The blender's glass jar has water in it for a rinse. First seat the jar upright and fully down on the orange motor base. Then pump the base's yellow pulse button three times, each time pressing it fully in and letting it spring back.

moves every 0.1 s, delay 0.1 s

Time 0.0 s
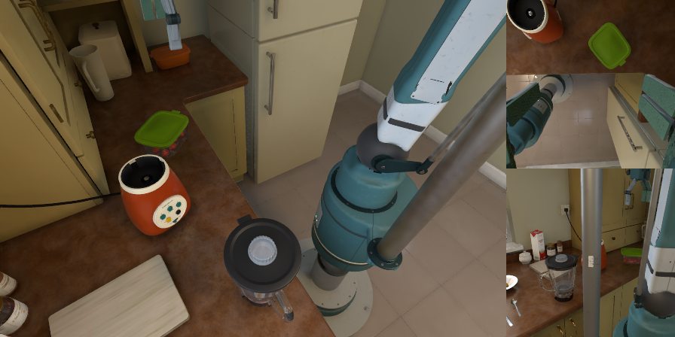C548 R444572432492600502454494588164e605483384

hold
R502502497499499500500
R505505492498498500500
R510509484495496501500
R516515475491494501500
R523520466488492501500
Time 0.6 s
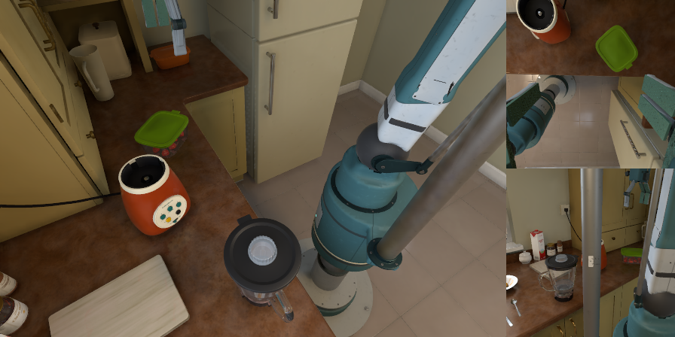C548 R449576425491599494448500586164e609484383

R526524460487490502500
R528525457486489503500
R529525456484489503500
R529525456484489503500
R529525456484489504500
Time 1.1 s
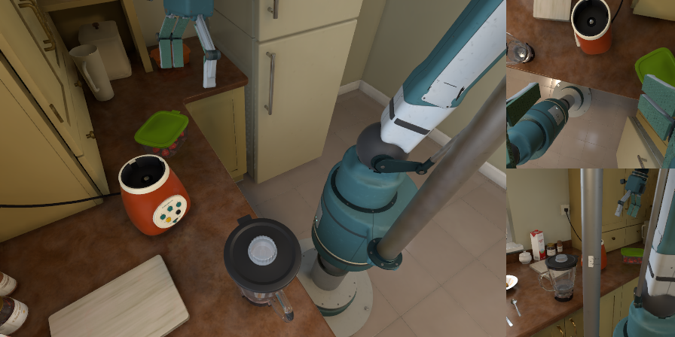C548 R464590402489594468432516571164e623487378

R528525456484490505500
R529526457484490505500
R529526456484490505500
R529525456484490506500
R528525456484490506500
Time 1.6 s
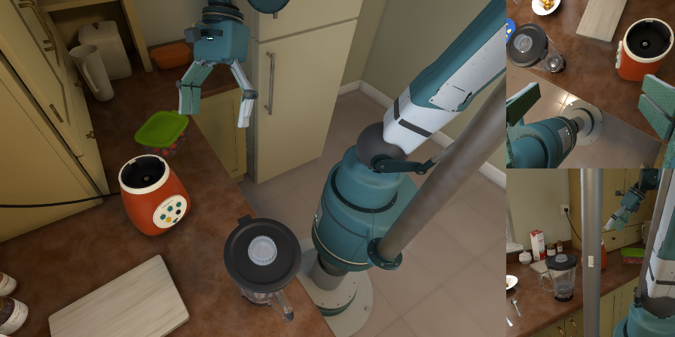C548 R480605377486581442418523552164e633490375

R529525456485490507500
R529525457485491508500
R529525457485492508500
R528525457485492508500
R529525457485492508500
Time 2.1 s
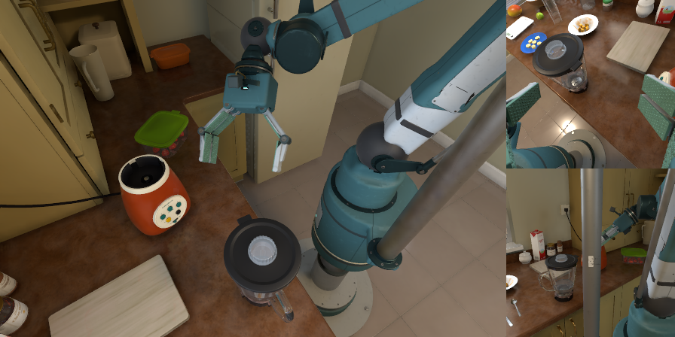C548 R495619353486560421407520532164e634490376

R526523460486493508500
R523519466488494508500
R518514474491495506500
R512510484494497503500
R506505492497498501500
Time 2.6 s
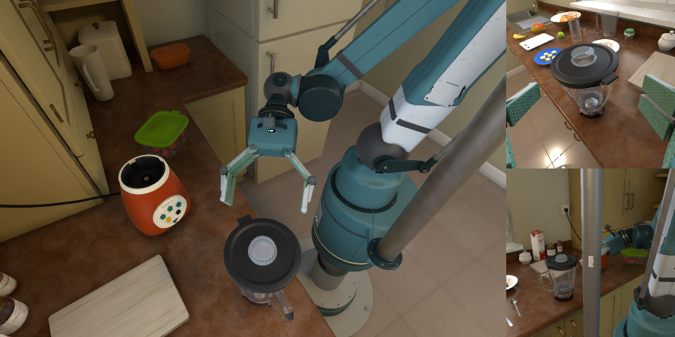C548 R507629336485541410403511521164e619486383

hold
hold
R500500500500499499500
hold
R500503500e497502501
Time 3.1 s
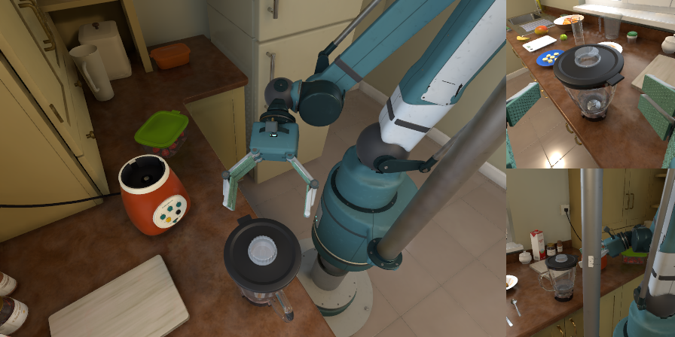C548 R507629335486540410403512520164e617485383

R500510500e498510500
R500518500e499518500
R500521500e500521500
R500518500e503520499
R500512500e504514499
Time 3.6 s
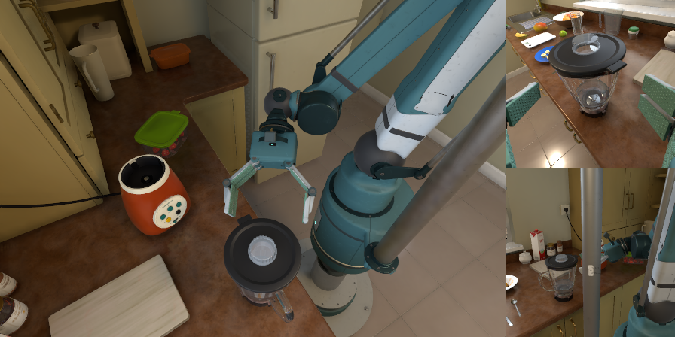C548 R507638335487540409403512520164e615494383

Re502506500
hold
hold
hold
R500502497
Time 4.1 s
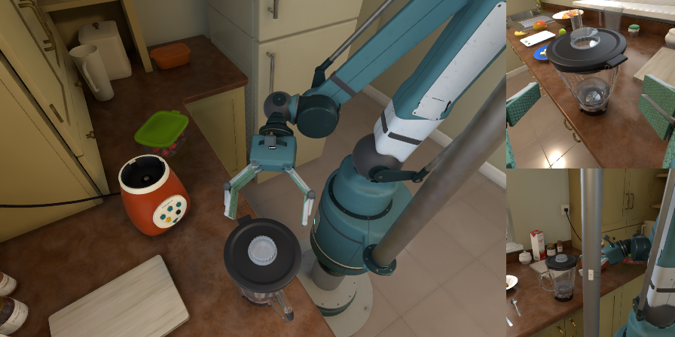C548 R507639335487540409403512520164e616495383

R499505492
R498509484
R498512478
R498514475
R498514474
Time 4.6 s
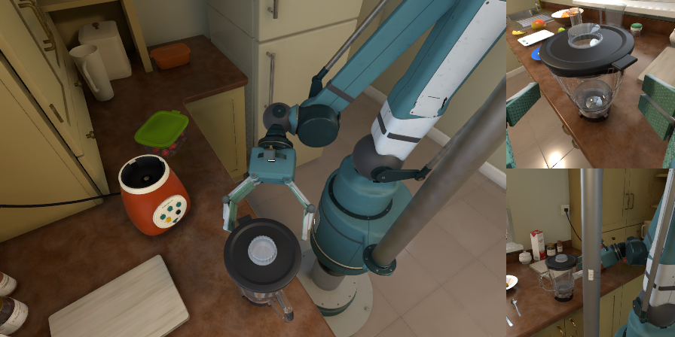C548 R506645325487540409403512520164e605493388

R497512476
R497510478
R497510479
R497509480
R498507485
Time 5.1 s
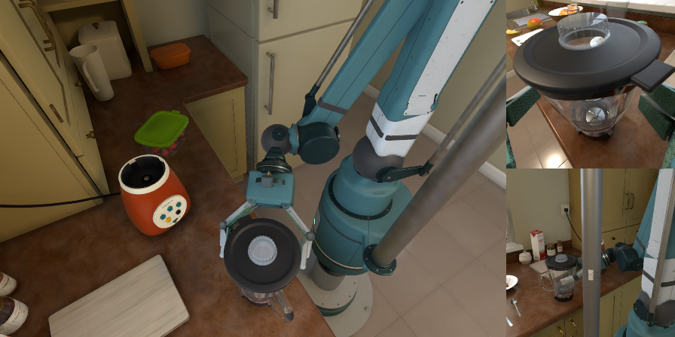C548 R505650313486540409403512520164e591492389

R499505491500500500500
R499502496
hold
R500500500
hold
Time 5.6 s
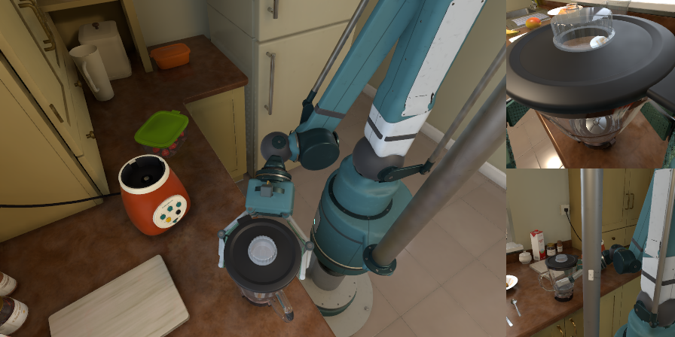C548 R504652310486540409403512520164e584493388

R500500500500500500460
R500500500500500500460
R500500500500500500460
R500500500500500500460
R500500500500500500460
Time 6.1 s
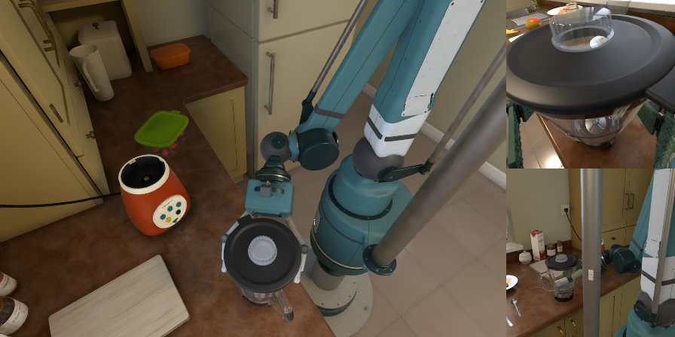C548 R504652310486540409403512520134e584493388

R499500500500500500490
R499499500500500500490
R499494500500500500490
R499487501
R499479503501501500500
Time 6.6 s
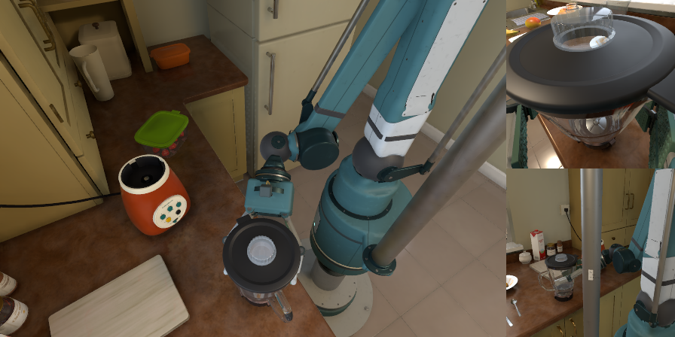C548 R504650310487541410403512519131e590493389

R497474504500503500500
R495469506499504500500
R489469510500506500500
R484472513501508499500
R479472515501510499500
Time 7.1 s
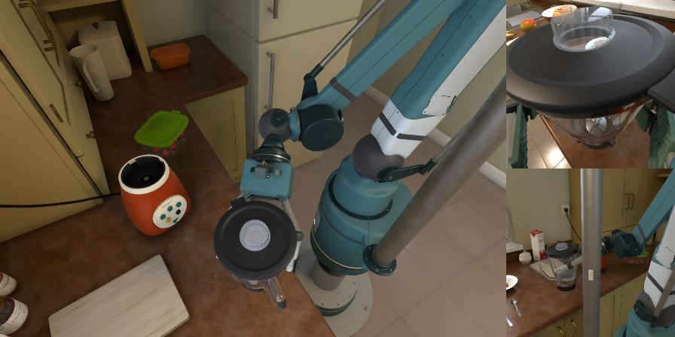C548 R499636314481547414405513528131e628498394

R474470520502512499500
R470467524503514499500
R466464525503515499500
R465463525503516499500
R465462526502517500500
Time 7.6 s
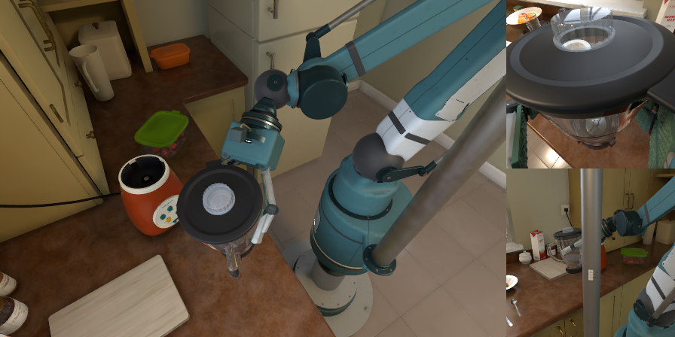C548 R482619327464557426415513552131e652506393

R465462527501517501500
R465463527501517502500
R464464527500517502500
R463467528500518503500
R461471530499519503500
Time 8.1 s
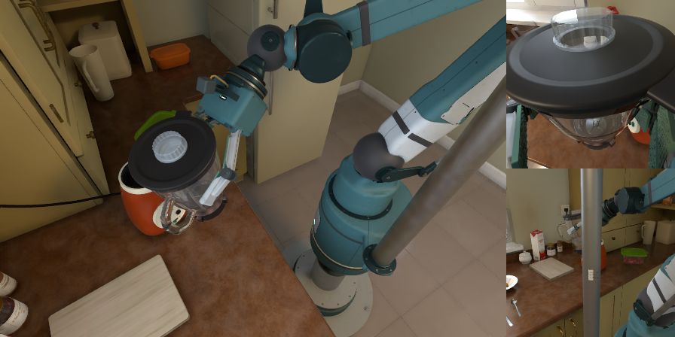C548 R462601342442558444436510576131e660510392

R461477530498519504500
R460483531498519505500
R460489531498518506500
R461494531498518506500
R463497529497517506500
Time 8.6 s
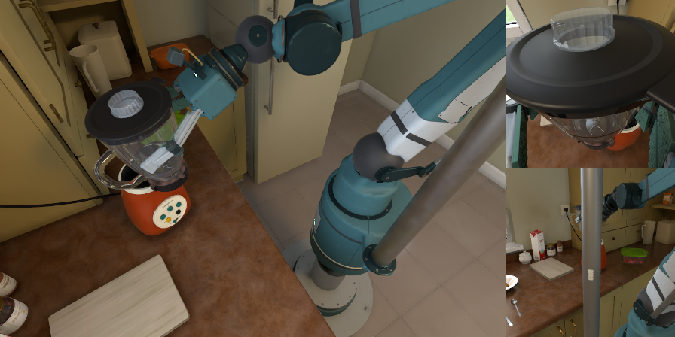C548 R440595358420549465465509593131e652506392

R467497527497515506500
R474498522497512505500
R481501516498508503500
R489505510499505501500
R495507505
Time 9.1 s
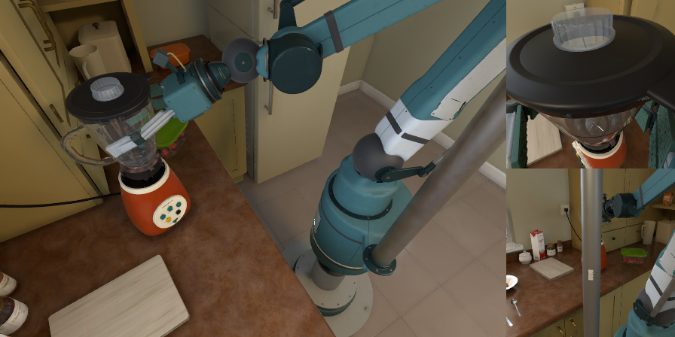C548 R426598369411540479482511598131e639501391

R500502502500501500500
R500498501
hold
hold
hold
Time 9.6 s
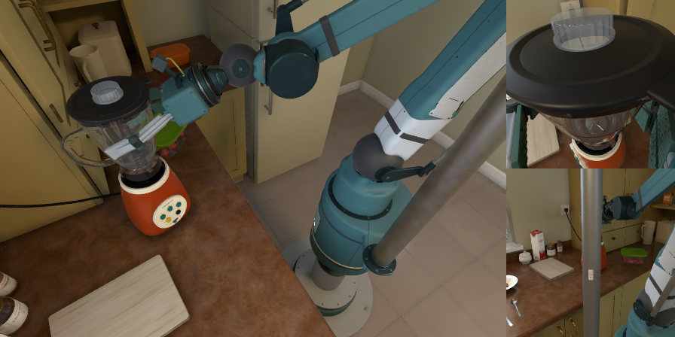C548 R426599369411541480483511598131e637500391

hold
R501498500
R501500499499500501500
R501504499
R501507499
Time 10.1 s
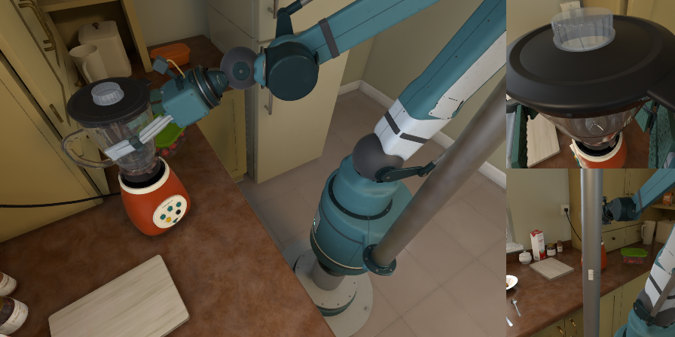C548 R426601369410539480483512598131e635500391

R501510499
R502511500
R502511500
R501510500
R501507501
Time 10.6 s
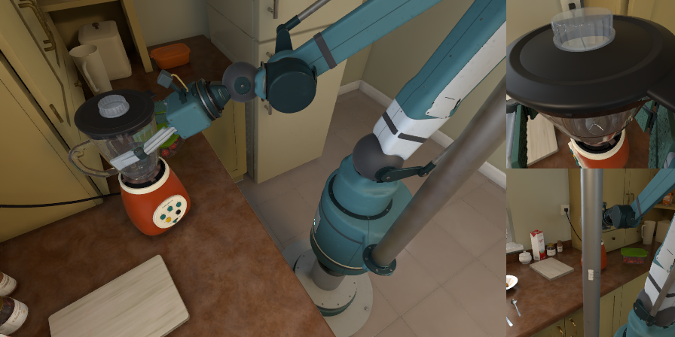C548 R426608368410539480483512598131e630498391

R501504501
R502500500
hold
R502499500
hold
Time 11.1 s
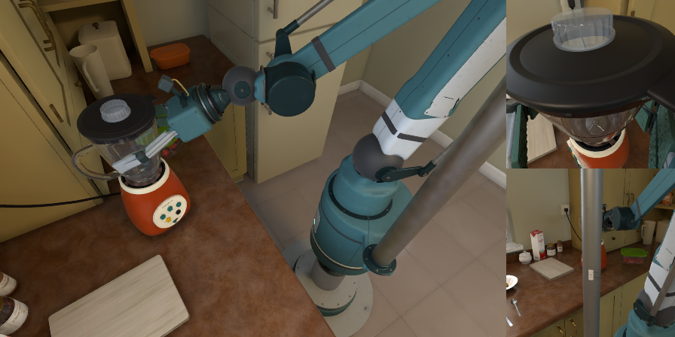C548 R426610368410540480483512598131e628498391

R500502500500500500533
hold
hold
hold
hold
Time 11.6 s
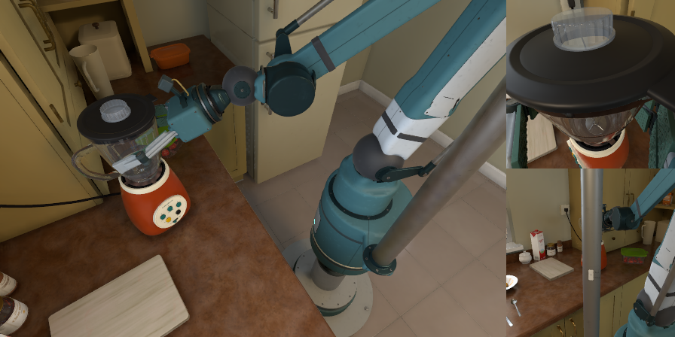C548 R426610368410540480483512598145e628497391

R500500500
hold
hold
R501500500
R505498501
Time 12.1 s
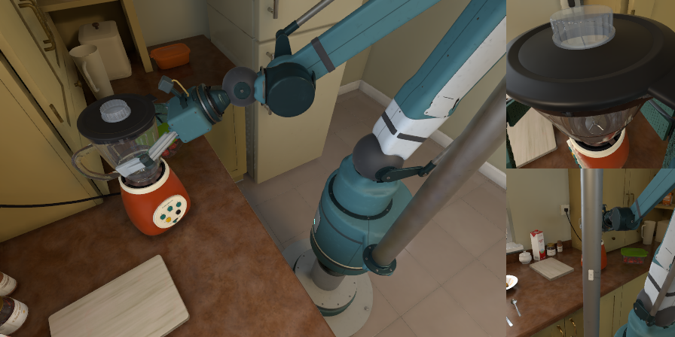C548 R426611368410540480483512598164e628497391

R511495503
R522491505
R532489507
R540492509
R541497509
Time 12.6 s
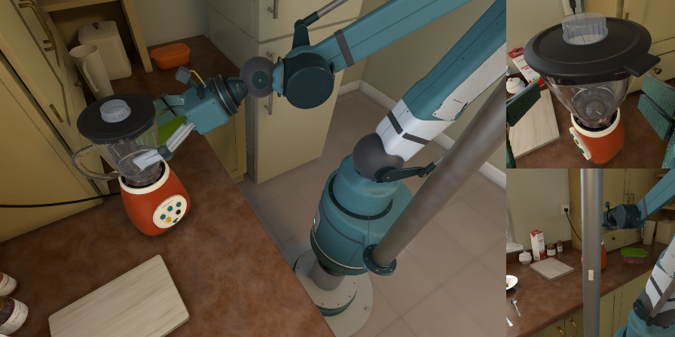C548 R440606372411541480483511598164e650505390

R540500508
R537501508
R527501506
R517500504
R507500502
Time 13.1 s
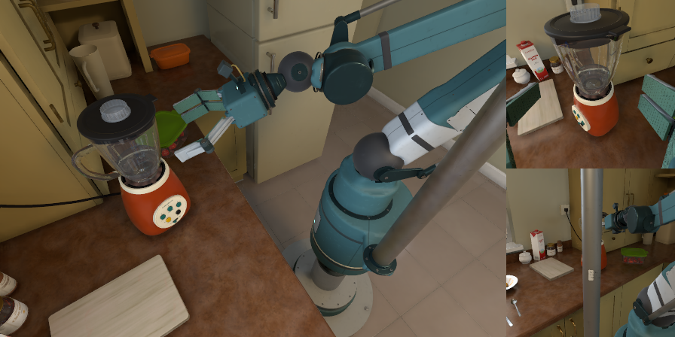C548 R457606375411540480483512598164e673518387

hold
R499501500
hold
R500500500500500500460
R500502498502499500460
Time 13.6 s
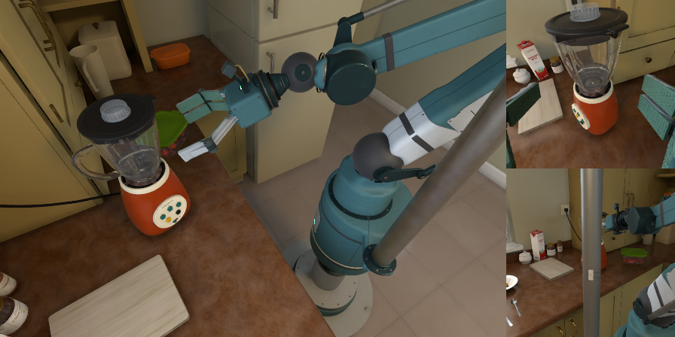C548 R458606376410540480483512598164e675520386

R501506495505499499460
R502513490509497497500
R504519485514495494460
R504524481518494492460
R505528478521492491460
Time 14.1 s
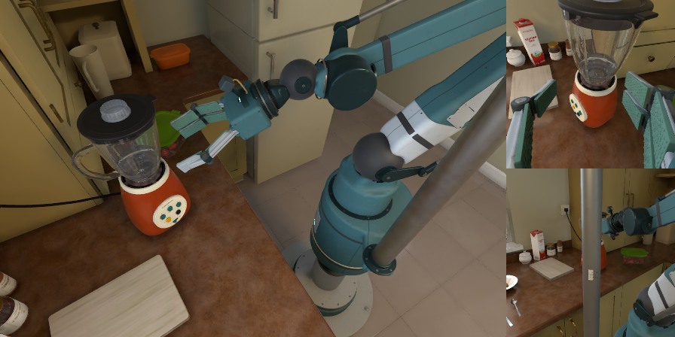C548 R459613370414548483478495597112e673519394

R504531476522490490460
R503532475523489489460
R501533474523487488460
R499533473522486487460
R497531474520487486471
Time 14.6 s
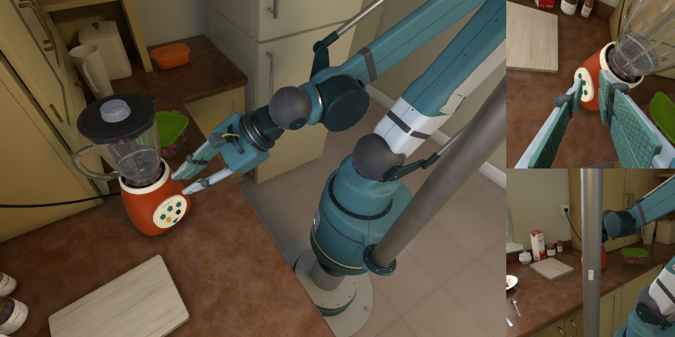C548 R460633355427568494454457578010e645505411

R495530475519487486500
R493529476517486486500
R492527476515486486500
R491526477514487486500
R489527480514487486500
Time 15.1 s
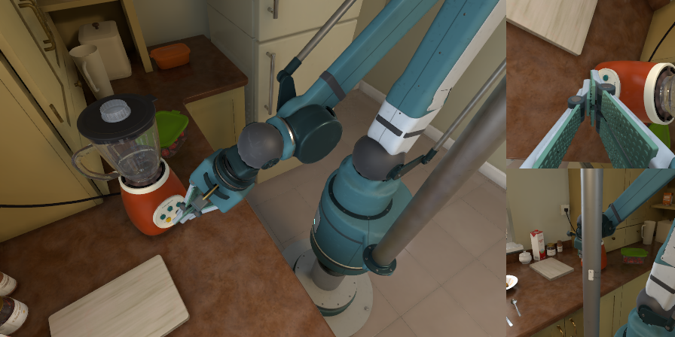C548 R457649341443582504428448547000e610494400

R488527483513487487500
R484525493509491490500
R482521504505494493500
R485515509
R489509508
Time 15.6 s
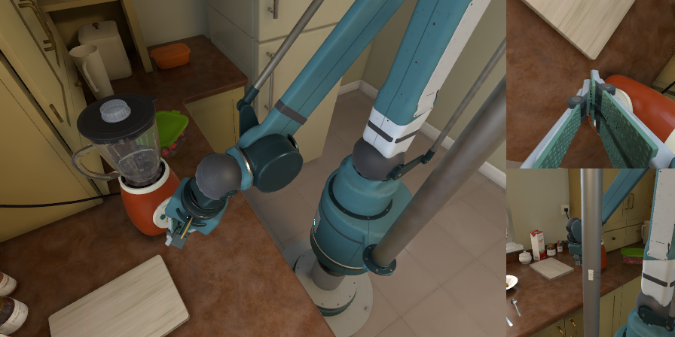C548 R449661339454589509416454527000e588492388

R494503505
hold
hold
hold
R499501501
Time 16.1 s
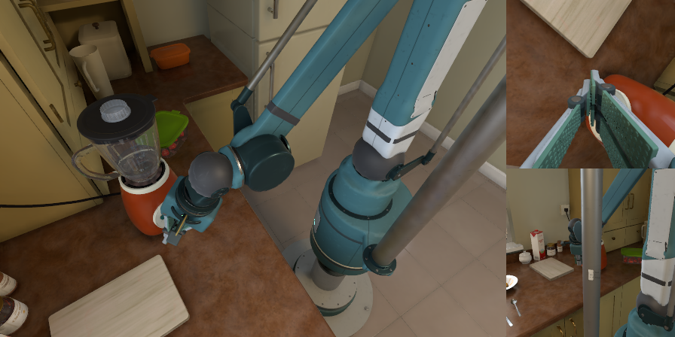C548 R447662341455589509415454527000e584493386

R497501503
R494501506501500499500
R493501508
R491502508
R491501508
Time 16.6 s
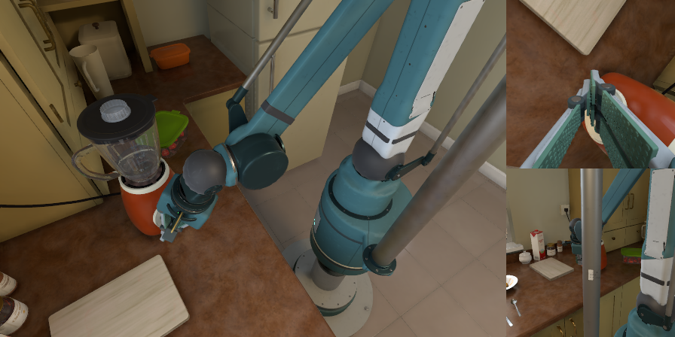C548 R444663344456589509415455527000e582493385

R494501505
hold
R501500500
R504499497
R506499496
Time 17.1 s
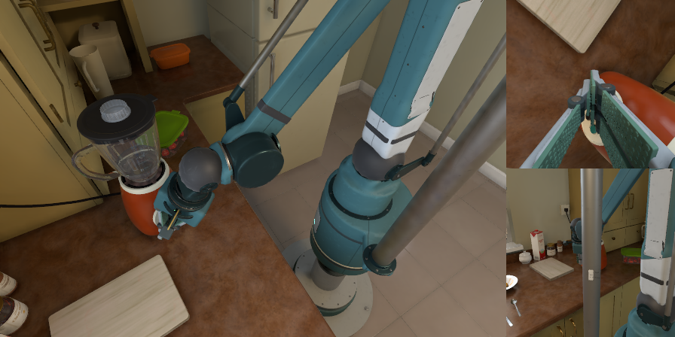C548 R443663344456589510415455527000e581493385

R504500497
R498500502
R493501506
R494501505
hold
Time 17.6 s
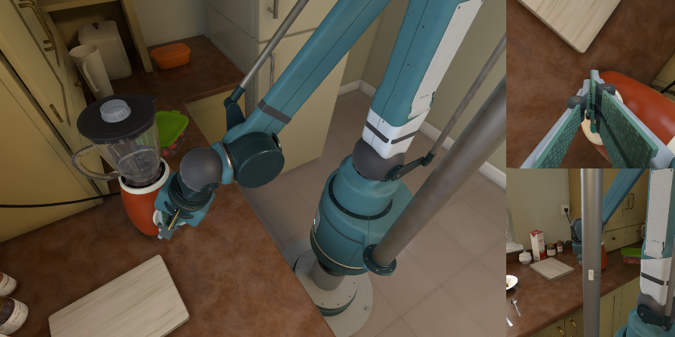C548 R442663345456589509415455527000e581493385

R501500499
R504500497
R505500496
R503500497
R498500501
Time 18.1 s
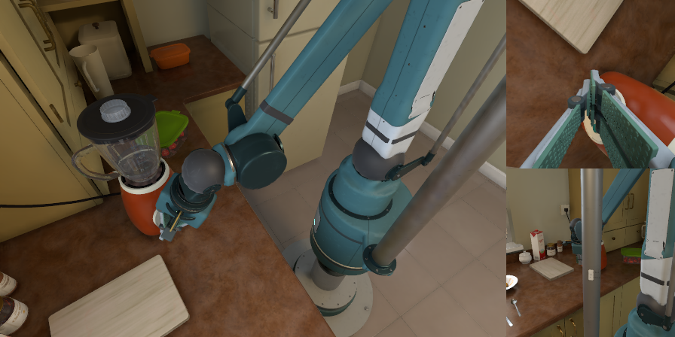C548 R444663344456589510415455527000e582493385

R493500506
R494501505
hold
R502500499
R506499495
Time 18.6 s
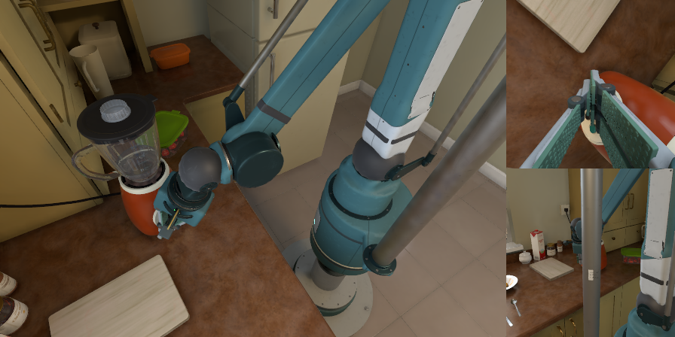C548 R443663344456589510415455527000e581493385

R511499491
R514499488
R514498487
R512499488
R507500493
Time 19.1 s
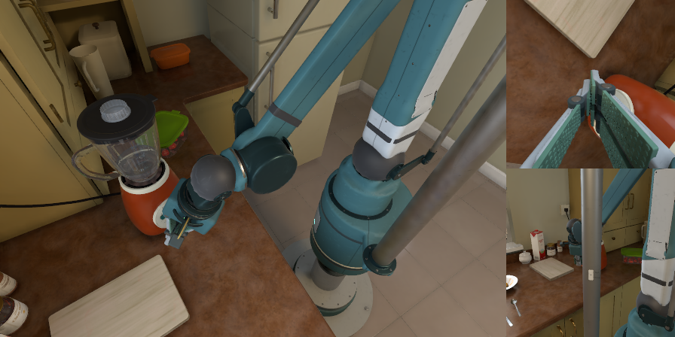C548 R449662338455589510415454527000e585493386

hold
R500500500
hold
hold
hold
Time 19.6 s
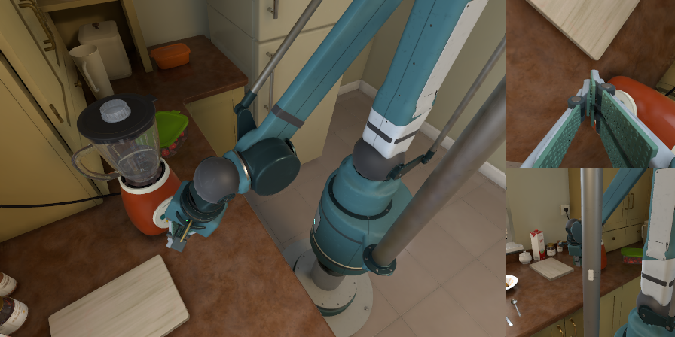C548 R450662338456589510415455527000e585493386

R504498497500500500540
R509495492500500500540
R516489486500500500540
R521483481500500500540
R524475479500500500540
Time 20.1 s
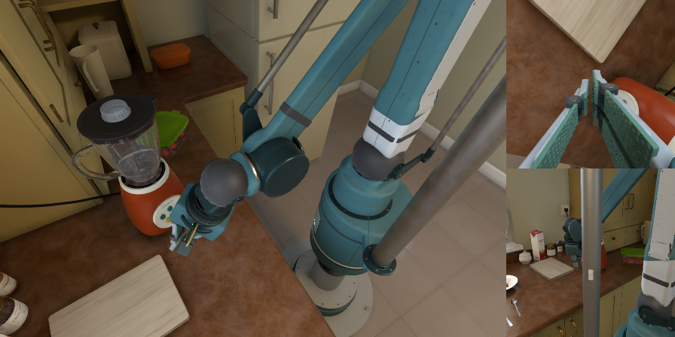C548 R457657332456589510415454527025e592492390

R522468480499500500540
R517465484499499500540
R512468488499499500540
R507477493499500499540
R504486496499500500540
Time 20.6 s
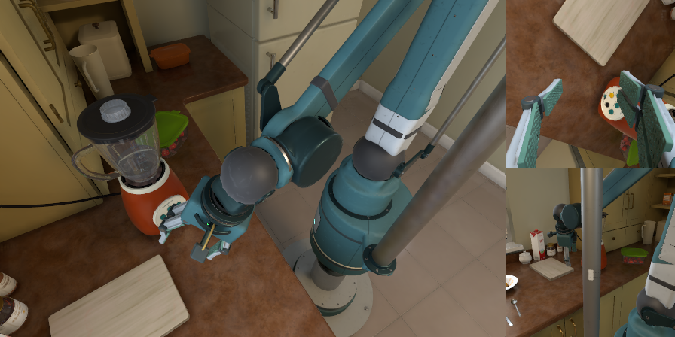C548 R466640324456589510415455527113e606494402

R501493498499500500540
R501498500500500500531
hold
hold
hold
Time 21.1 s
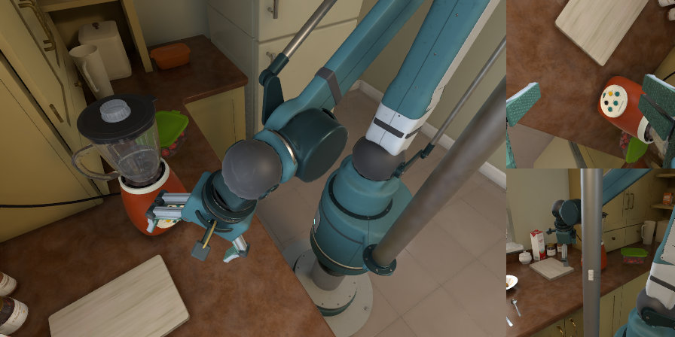C548 R466638324456589510415455527164e607494403

hold
hold
hold
hold
hold
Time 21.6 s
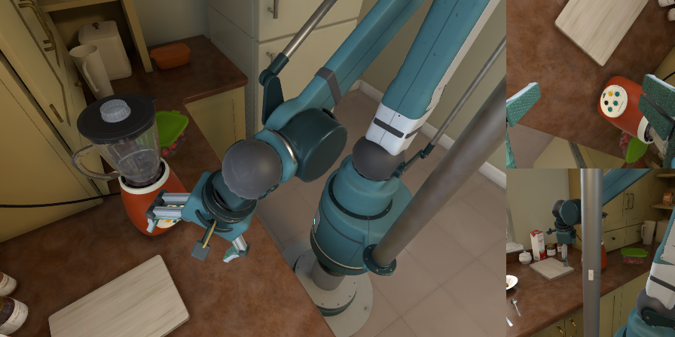C548 R466638324456589510415455527164e607494403

hold
hold
hold
hold
hold
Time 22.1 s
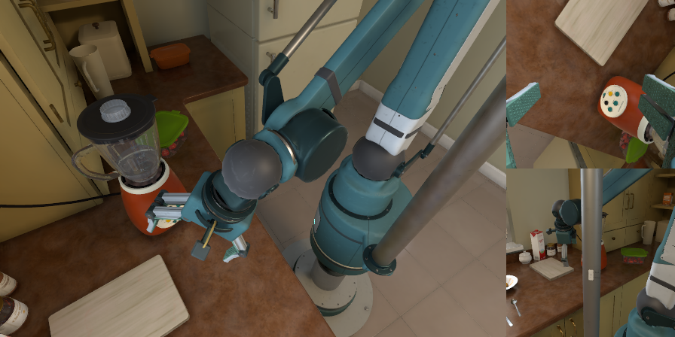C548 R466638324456589510415455527164e607494403

hold
hold
hold
hold
hold
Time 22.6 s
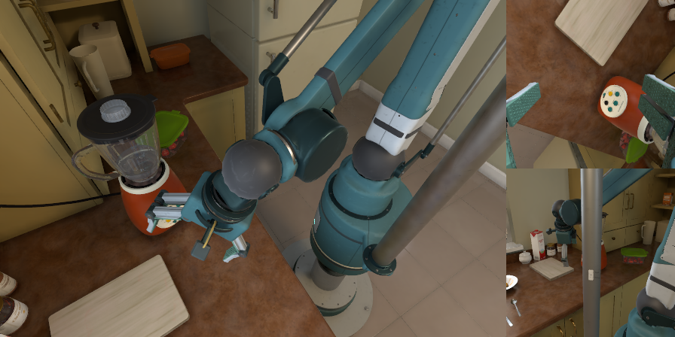C548 R466638324456589510415455527164e607494403

done
